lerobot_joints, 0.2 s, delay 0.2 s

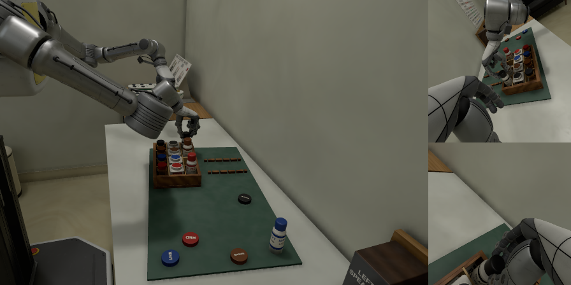R joints 56 23 -81 96 20 -70 82, 622 61 122, 1 2 -100, 97 23 1, 25, tips 15 28 134, 27 71 136, 6 68 135, -12 47 60. L joints 24 56 -19 111 84 -75 -34, 573 310 211, 0 0 -100, -34 94 0, 60, tips 12 -13 134, 26 -89 136, 7 -89 135, -11 -44 71. Torso joints 818. Base. Camera 310 -1050 636, 33 84 -43, 94 -34 7
{"right_j1.pos": 55.9, "right_j2.pos": 23.3, "right_j3.pos": -80.7, "right_j4.pos": 96.4, "right_j5.pos": 20.3, "right_j6.pos": -70.4, "right_j7.pos": 81.8, "right_grip.pos": 24, "right_thumb_x.pos": 14.9, "right_thumb_y.pos": 28.3, "right_thumb_z.pos": 134.3, "right_index_x.pos": 26.6, "right_index_y.pos": 71.2, "right_index_z.pos": 135.8, "right_middle_x.pos": 6.3, "right_middle_y.pos": 68.2, "right_middle_z.pos": 135.0, "right_ring_x.pos": -11.5, "right_ring_y.pos": 47.0, "right_ring_z.pos": 60.0, "left_j1.pos": 24.1, "left_j2.pos": 55.6, "left_j3.pos": -19.2, "left_j4.pos": 110.6, "left_j5.pos": 83.7, "left_j6.pos": -75.3, "left_j7.pos": -33.5, "left_grip.pos": 58, "left_thumb_x.pos": 12.4, "left_thumb_y.pos": -13.0, "left_thumb_z.pos": 133.7, "left_index_x.pos": 25.6, "left_index_y.pos": -89.1, "left_index_z.pos": 135.6, "left_middle_x.pos": 6.9, "left_middle_y.pos": -88.6, "left_middle_z.pos": 135.1, "left_ring_x.pos": -11.1, "left_ring_y.pos": -43.9, "left_ring_z.pos": 71.5, "t1.pos": 817.6, "forward.pos": 0.0, "left.pos": 0.0, "turn_left.pos": 0.0}

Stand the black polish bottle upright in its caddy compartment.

{"right_j1.pos": 55.8, "right_j2.pos": 23.3, "right_j3.pos": -80.7, "right_j4.pos": 96.4, "right_j5.pos": 20.2, "right_j6.pos": -70.4, "right_j7.pos": 81.8, "right_grip.pos": 32, "right_thumb_x.pos": 13.8, "right_thumb_y.pos": 23.7, "right_thumb_z.pos": 134.3, "right_index_x.pos": 26.5, "right_index_y.pos": 77.1, "right_index_z.pos": 135.7, "right_middle_x.pos": 6.3, "right_middle_y.pos": 74.2, "right_middle_z.pos": 135.0, "right_ring_x.pos": -11.6, "right_ring_y.pos": 47.0, "right_ring_z.pos": 60.1, "left_j1.pos": 24.1, "left_j2.pos": 55.6, "left_j3.pos": -19.2, "left_j4.pos": 110.6, "left_j5.pos": 83.7, "left_j6.pos": -75.3, "left_j7.pos": -33.5, "left_grip.pos": 58, "left_thumb_x.pos": 12.7, "left_thumb_y.pos": -12.9, "left_thumb_z.pos": 133.7, "left_index_x.pos": 25.5, "left_index_y.pos": -89.4, "left_index_z.pos": 135.3, "left_middle_x.pos": 6.6, "left_middle_y.pos": -88.9, "left_middle_z.pos": 134.8, "left_ring_x.pos": -11.1, "left_ring_y.pos": -43.9, "left_ring_z.pos": 71.6, "t1.pos": 817.5, "forward.pos": 0.0, "left.pos": 0.0, "turn_left.pos": 0.0}
